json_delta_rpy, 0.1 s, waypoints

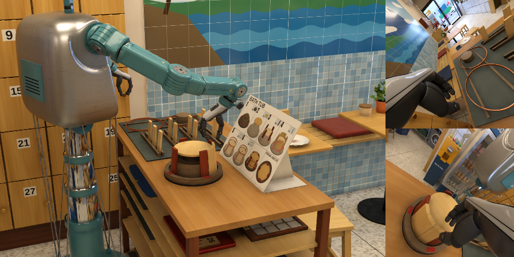R 347 -482 159, 4 -2 -100, -77 63 -4, 27, tips 15 26 124, 21 68 125, 4 68 125. L 450 266 176, 0 0 -100, -99 15 0, 20, tips 15 -29 125, 21 -64 126, 4 -64 125. Base. Camera -1007 -1823 864, 64 69 -33, 73 -68 -1

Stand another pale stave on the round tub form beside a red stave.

{"right": {"position": {"x": 21.5, "y": 44.5, "z": 14.0}, "rotation": {"roll": 0.1, "pitch": 0.4, "yaw": -23.9}, "grip": 0.31, "thumb": {"thumb_x": 0.1, "thumb_y": -1.4, "thumb_z": 0.0}, "index": {"index_x": 0.0, "index_y": 1.2, "index_z": 0.0}, "middle": {"middle_x": 0.0, "middle_y": 1.2, "middle_z": 0.0}}, "left": {"position": {"x": 0.2, "y": -0.1, "z": 0.3}, "grip": 0.20, "thumb": {"thumb_x": 0.1, "thumb_y": 0.3, "thumb_z": 0.0}, "index": {"index_x": 0.0, "index_y": 0.7, "index_z": 0.0}, "middle": {"middle_x": 0.0, "middle_y": 1.2, "middle_z": 0.0}}, "base": {"forward": -0.1, "left": -0.2, "turn_left": 0.0}}
